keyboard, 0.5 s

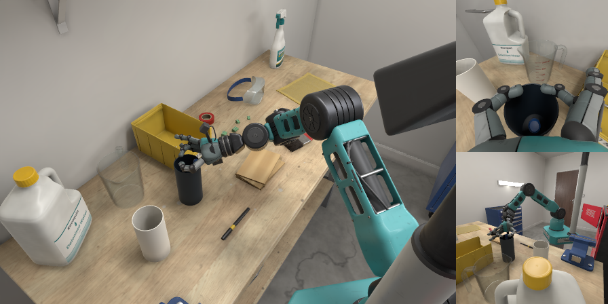R -140 655 662, -96 26 -13, -13 0 99, 24, tips 0 -20 108, 19 80 114, 0 18 109, -19 81 113. Camera 818, 0 69 73, 100 0 0

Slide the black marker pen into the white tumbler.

> a8 r39 s33 i3 q5 l4 x1 index 0 3 -3 ring 0 3 -3
